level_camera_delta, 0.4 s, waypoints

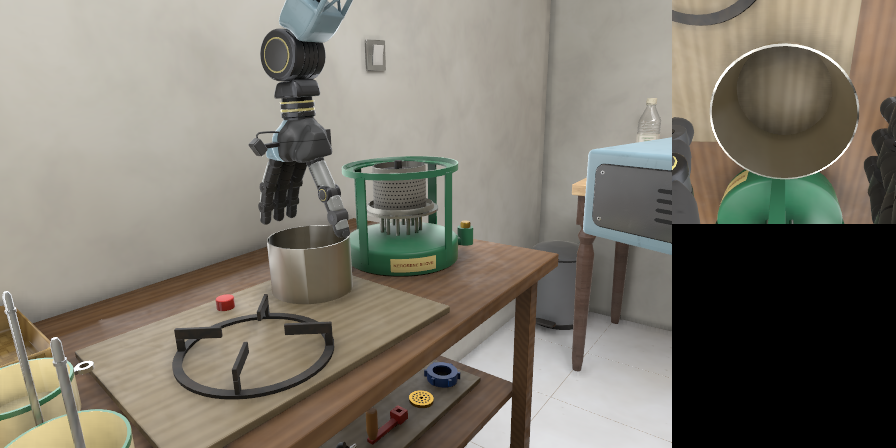R -66 210 842, 0 100 0, -66 0 75, 152, tips 0 -93 176, 30 91 178, 0 91 178, -30 91 178. Camera 358, -2 26 97, 100 6 0

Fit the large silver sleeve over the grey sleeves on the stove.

R499524501500500500500t500502500i500498500m500498500r500498500
